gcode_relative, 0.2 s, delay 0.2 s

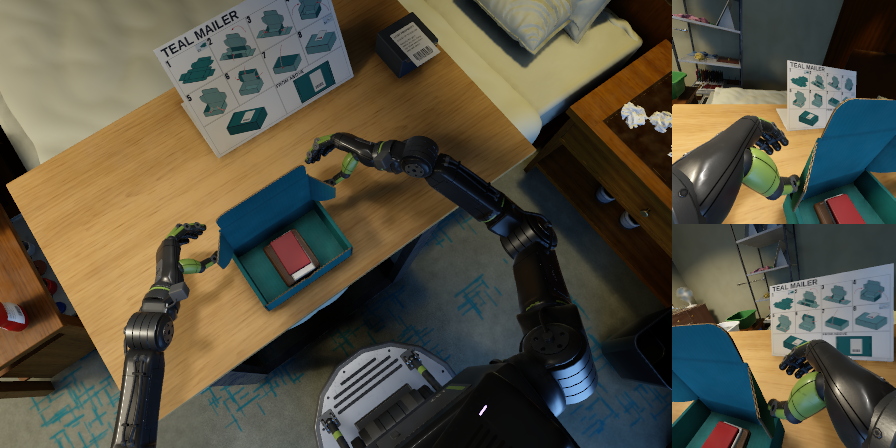R 592 -143 160, 13 76 -64, 99 -6 13, 47, tips 15 16 125, 21 77 126, 4 77 125, -12 78 121, -28 81 109. L 593 136 162, 8 -76 -65, -99 0 -13, 47, tips 15 -16 124, 21 -78 125, 4 -78 125, -12 -78 122, -28 -80 109. Base. Camera 225 81 1125, 25 -18 -95, -58 -81 1

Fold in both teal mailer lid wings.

T1 G91 G1 X-6.6 Y15.4 Z9.8 A-0.9 B-5.3 C4.7 S46.2
T1 M100 (thumb) 0.0 1.0 0.7
T1 M100 (middle) -1.0 -0.3 0.0
T1 M100 (ring) 1.0 -0.8 0.0
T1 M100 (little) 0.0 -2.2 0.0
T2 G91 G1 X-8.4 Y-15.1 Z10.3 A0.5 B-5.4 C-4.4 S46.5
T2 M100 (thumb) -0.2 -2.0 -0.1
T2 M100 (ring) 0.0 2.4 0.0
T2 M100 (little) 0.0 2.3 -0.8
